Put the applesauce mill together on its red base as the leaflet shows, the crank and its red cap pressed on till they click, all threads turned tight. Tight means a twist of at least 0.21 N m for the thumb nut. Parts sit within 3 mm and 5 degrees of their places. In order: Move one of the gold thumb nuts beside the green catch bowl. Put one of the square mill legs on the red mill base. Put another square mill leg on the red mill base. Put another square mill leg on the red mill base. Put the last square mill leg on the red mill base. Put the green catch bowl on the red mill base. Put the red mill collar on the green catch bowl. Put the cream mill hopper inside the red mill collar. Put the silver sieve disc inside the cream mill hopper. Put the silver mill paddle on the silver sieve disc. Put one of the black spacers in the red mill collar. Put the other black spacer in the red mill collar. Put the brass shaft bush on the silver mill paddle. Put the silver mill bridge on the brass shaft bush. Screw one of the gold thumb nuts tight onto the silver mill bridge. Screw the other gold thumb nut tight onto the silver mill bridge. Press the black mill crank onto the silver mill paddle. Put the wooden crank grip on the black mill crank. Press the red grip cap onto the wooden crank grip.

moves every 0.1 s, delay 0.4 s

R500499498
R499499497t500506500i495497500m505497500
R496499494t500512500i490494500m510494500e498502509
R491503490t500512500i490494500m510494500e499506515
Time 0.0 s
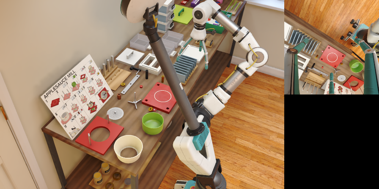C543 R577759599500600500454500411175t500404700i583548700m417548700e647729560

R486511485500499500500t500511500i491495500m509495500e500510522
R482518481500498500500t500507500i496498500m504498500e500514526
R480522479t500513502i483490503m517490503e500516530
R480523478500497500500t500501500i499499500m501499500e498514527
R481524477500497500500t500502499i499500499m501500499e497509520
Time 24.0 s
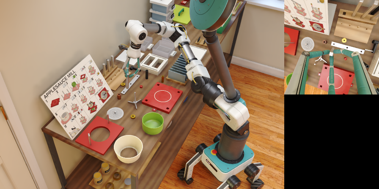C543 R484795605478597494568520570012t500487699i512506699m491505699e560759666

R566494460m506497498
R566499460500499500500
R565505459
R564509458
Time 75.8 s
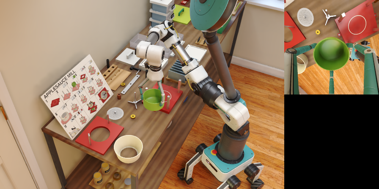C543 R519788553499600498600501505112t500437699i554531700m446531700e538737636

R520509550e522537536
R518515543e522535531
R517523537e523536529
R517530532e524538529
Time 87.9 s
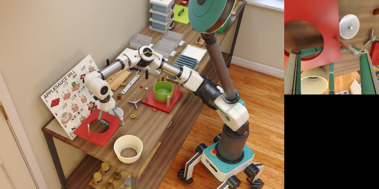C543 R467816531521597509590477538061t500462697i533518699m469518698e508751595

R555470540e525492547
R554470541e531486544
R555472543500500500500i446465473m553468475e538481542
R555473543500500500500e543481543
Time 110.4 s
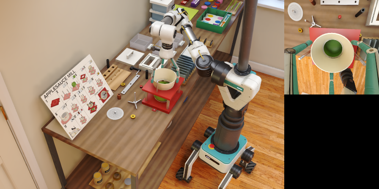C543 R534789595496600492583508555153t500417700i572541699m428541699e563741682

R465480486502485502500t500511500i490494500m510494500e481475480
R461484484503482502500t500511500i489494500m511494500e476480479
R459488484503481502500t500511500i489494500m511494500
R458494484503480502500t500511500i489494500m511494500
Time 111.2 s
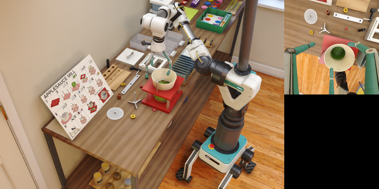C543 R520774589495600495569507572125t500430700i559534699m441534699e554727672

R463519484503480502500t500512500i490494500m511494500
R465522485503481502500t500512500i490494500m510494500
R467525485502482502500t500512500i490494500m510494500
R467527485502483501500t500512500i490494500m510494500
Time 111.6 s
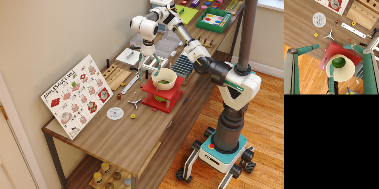C543 R506776584495600498551505586093t500445700i545526699m455526699e543727665

R469528484502484501500t500512500i490494500m510494500
R470530484502486501500t500513500i490494500m510494500
R471530485502487501500t500508500i495497500m505497500
R471531485502488501500t500512497i486492496m514492496
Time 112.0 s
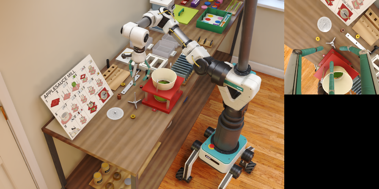C543 R495782580494600500534502594066t500460700i534520699m467519699e534729659

R472532485502489501500t500503500i498499500m501499500
R473533485501490501500t500504499i496498499m504498499
R473532484501491501500t500518494i479488492m520488492
R474533485501492501500t500500501i500500501m499500501
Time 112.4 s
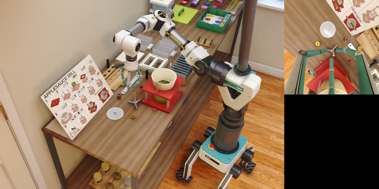C543 R484793575493600502515499599033t500477700i520512699m480511699e528730653

R474533484501493501500t500493503
R475533484500494501500
R476533485500495501500
R481531487
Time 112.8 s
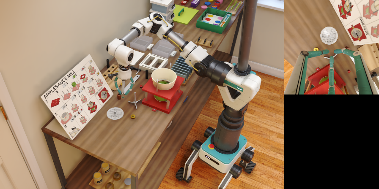C543 R474803570493600503504497600008t500489697i509505696m491505696e522730647

R487527492500498500500
R494519495
hold
R501504500
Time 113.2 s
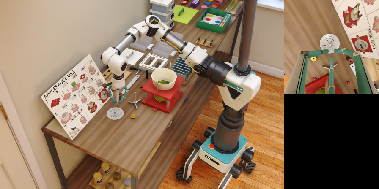C543 R466814565492600504497496600023t500482700i515509699m484508699e517730639

hold
hold
hold
hold
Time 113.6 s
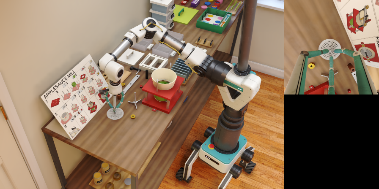C543 R462822563493600504495496600023t500482700i515509699m484508699e515731635

hold
R503505498500499501500
R503512497
R503517497
R503518498t500503500i498499500m502500500
R502513499t500506500i496498500m504499500
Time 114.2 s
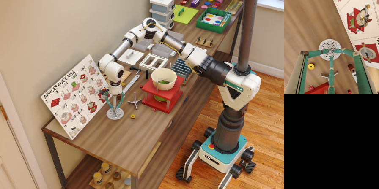C543 R462822563493600504495496600023t500482700i515509699m484508699e515731635

R502507500m504498500
Rt500506500i496498500m503498500
Rt500506500i496498500m503498500
Rt500506499i496498500m503498500
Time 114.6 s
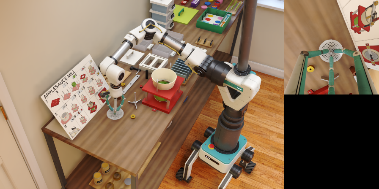C543 R462827562492600504494496600022t500482700i515509699m484509699e514732634

Rt500500499i500499500m504498500
Rt500504498i496497498m504497498
Rt500508497i491494496m508495496
Rt500506499i493496498m504497498
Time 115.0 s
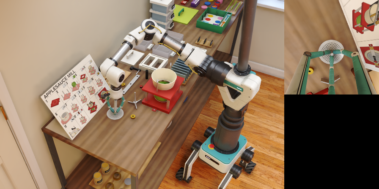C543 R462829562492600503494496600010t500490700i510506699m489507699e513733634

Ri494497498
Rm505497499
Rm505497498
hold
hold
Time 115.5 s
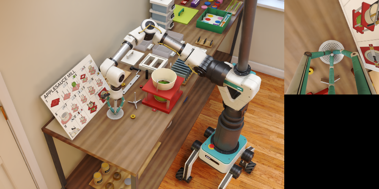C543 R462829562492600503494496600008t500492699i509506699m490506699e513733634

R502491501t500505498i494496497m506496497
R503482503
R506467509
R511454515m506496498
R517443521i493495497m507496498
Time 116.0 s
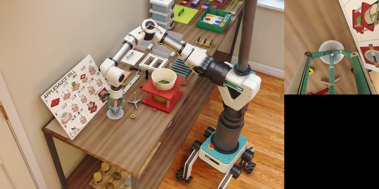C543 R462829562492600503494496600008t500492700i509506699m489506699e513733634

R523438524t500506498i492495497m508496497
R528436526501500500500m508495497
R532437527
R536438527
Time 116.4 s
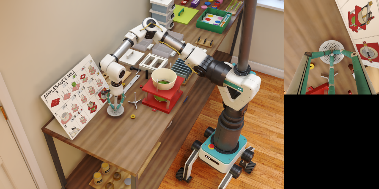C543 R463822564492600503494496600008t500492699i509506699m490506699e516732637

R540441527
R543443526
R547446526e529488524
R552450525e538478523
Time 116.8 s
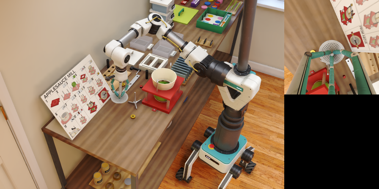C543 R471802572491600503494496600008t500492699i509506699m490506699e523730647

R556455525e547471523
R561461523e555468522
R564467522e554476523
R568476520e548489525
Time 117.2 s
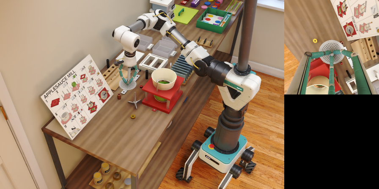C543 R484784580491600503494496600008t500492699i509506699m490506699e531728656

R570485518e541502526
R570499516500500499500e535512527
R567512514e531518526
R557528510e523522524
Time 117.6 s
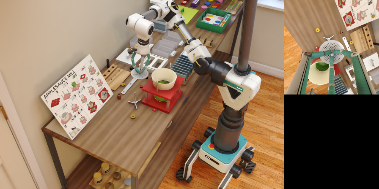C543 R502772587491599504494496600008t500492699i509506699m490506699e547719663

R544540507e515524521
R528548504
R516551502
R507548500
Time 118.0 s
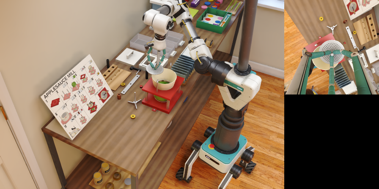C543 R523770593491599504494496600008t500492699i509506699m490506699e561720671

R504541499
R503527500
R502514500
hold
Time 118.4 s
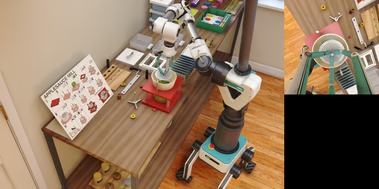C543 R534784595491600504494496600008t500492699i509506699m490506699e564727677

hold
hold
hold
Rm509496497
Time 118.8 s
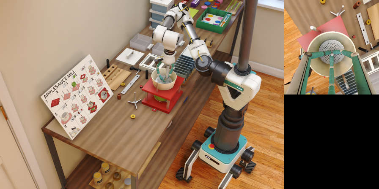C543 R535795595492600504494496600008t500492699i509506699m490506699e563731678

hold
hold
R501501499498500499500
R500504499497500498500
R500507499497500498500
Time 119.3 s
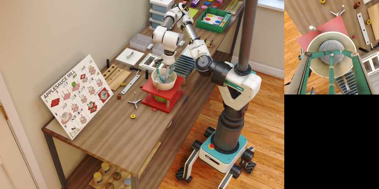C543 R535795595491600504494496600008t500492699i509506699m490506699e563731678

R501508499
R502509499
R502509499
R501506500
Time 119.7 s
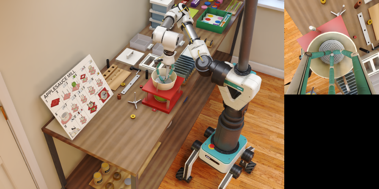C543 R535796594492600502494497600008t500492699i509506699m490507699e563732679

R501503500
hold
hold
Rt500504499i493497498m506496498
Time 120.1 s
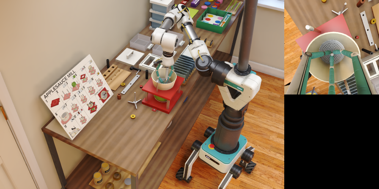C543 R535799594494600501494499600008t500492699i509506699m490507699e563733679

Rt500501499i498499499m502499499
Rt500499500i501500500m499500500
Rt500499500i501501500m499501500
Rt500498500i502501500m498501500
Rt500498500i502501500m498501500
Rt500493500i505503500m495503500
Rt500493500i504502500m496502500
Rm498501500
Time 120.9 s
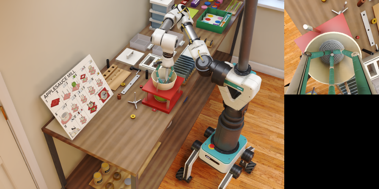C543 R535800594494600501494499600010t500491699i511506699m489507699e563734679

Rt500498500
R501497500
R501488500
R501477500
R501470500500501500500
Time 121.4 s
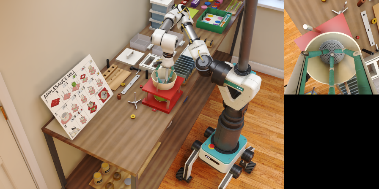C543 R535800594494600501494499600023t500482699i515509699m484510699e563734679

R499466499500503500500
R489461499499506500500
R478457498499511499500t500497500i503502500m497501500
R463459496499516499500t500494500i505503500m495502500e490476484
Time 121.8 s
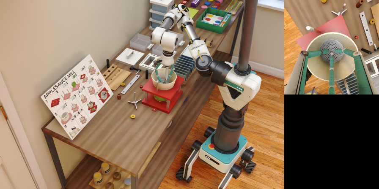C543 R534796594493600501494499600024t500482699i516509699m484510699e563733679

R451465492499521499500e484471478
R442479486499526499500e477471473
R438494482499530499500e471474469
R439511479499533498500e468480468
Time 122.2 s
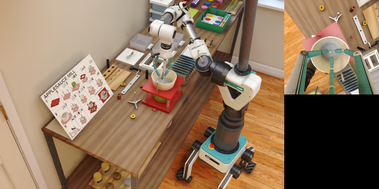C543 R530785594494600500502500600027t500480699i517510699m483510699e563729677

R442524478499535499500
R449537479499536499500
R457545481499534499500
R469547485499529500500
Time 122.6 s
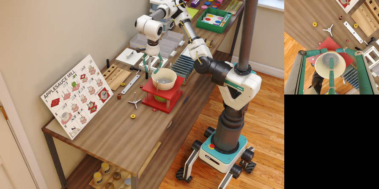C543 R512779590497600501530500595035t500476699i520512699m479512699e557720669

R479544490499522500500
R489536494499514501500
R496527497
R500516499
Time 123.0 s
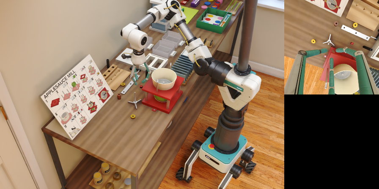C543 R497788584500600501560500580035t500476699i520512699m479512699e546715659

R502507500500501500500
R502501500500501500500
hold
R501499500
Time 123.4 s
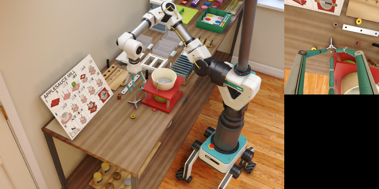C543 R492801581500600500574500567035t500476699i520512699m479512699e540717656

hold
hold
hold
R502509499
R502521499500499500500
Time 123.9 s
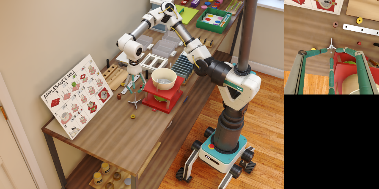C543 R492803581500600500575500566035t500476699i520512699m479512699e540717656

R502535499
R502543499
R502546500
R502545500
R502538500
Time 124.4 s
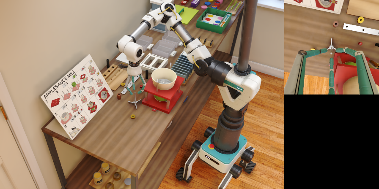C543 R492807581500600500575500566035t500476699i520512699m479512699e539718656

R502530500t500503500i498499500m502499500
R501518500t500505500i496498500m504498500
R501509500t500505500i496498500
R501503500t500505500i496497500m504498500
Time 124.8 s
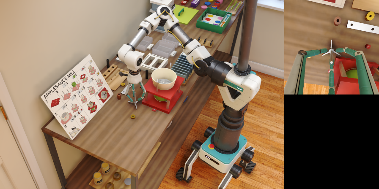C543 R492822581500600500575500566035t500476699i520512699m479512699e535723656

Rt500505500i496497500m503498500
Rt500505500i496498500m503498500
Rt500505500i496498500m504498500
Rt500499500i496498500m499500500
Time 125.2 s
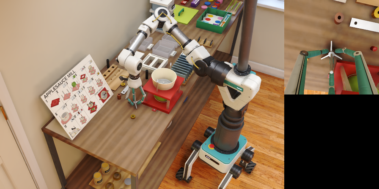C543 R492828581500600500575500566026t500481699i517510699m483510699e532726655

Rt500503499i497498499m503498499
Rt500507497i492495497m508495497
Rt500506498i495497498m507496498
hold
Ri495496498
hold
